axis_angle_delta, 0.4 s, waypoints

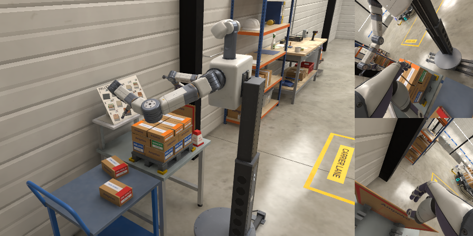R 650 -447 353, -1 1 -100, -9 -100 0, 26, tips 15 26 124, 23 67 125, 6 68 125, -10 40 66, -22 39 59. L 509 325 487, 11 -5 -99, 55 83 2, 96, tips 15 28 114, 21 -121 114, 4 -122 115, -13 -122 112, -28 -118 91. Base. Camera -537 1579 1202, 47 -78 -41, -86 -51 -1

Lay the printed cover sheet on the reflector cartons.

right position: 0.2 1.1 -5.1; rotation: -0.62 -0.64 0.45 0.7; gripper: 2.6; thumb: 0.0 0.0 0.0; index: 0.1 -0.1 0.0; middle: 0.0 0.0 0.0; ring: 0.0 0.0 0.0; little: 0.1 0.0 0.0
left position: -0.1 -0.1 0.0; thumb: 0.0 -0.1 0.0; index: 0.0 0.0 0.0; middle: 0.0 0.0 0.0; ring: 0.0 0.0 0.0; little: 0.0 0.0 0.0
base: 0.0 0.0 0.0
